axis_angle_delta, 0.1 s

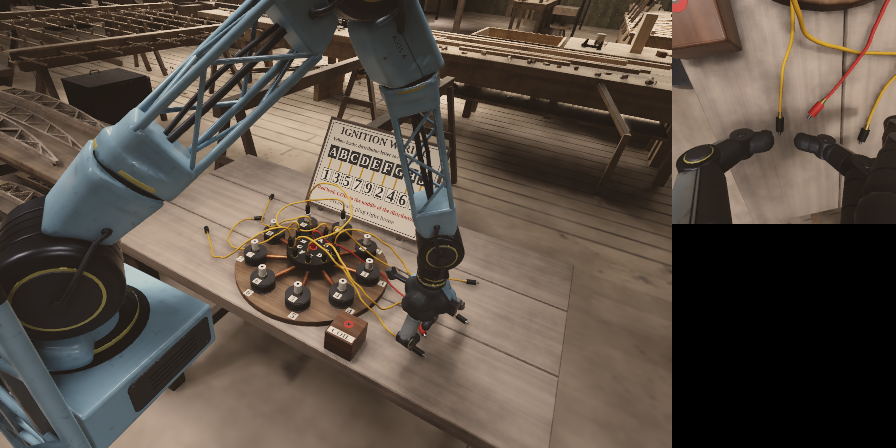R 519 -384 922, 9 -3 -100, 96 -26 10, 23, tips 0 -24 158, 30 124 157, 0 22 160, -30 125 157. Base. Camera -121 -454 1621, 75 35 -56, 46 -88 6

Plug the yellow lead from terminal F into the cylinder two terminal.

position: -0.1 0.0 -0.8; rotation: 0.68 -0.19 0.71 0.7; thumb: 0.0 0.0 0.0; index: 0.0 0.0 0.0; middle: 0.0 -0.1 0.0; ring: 0.0 0.0 0.0
base: 0.0 0.0 0.0
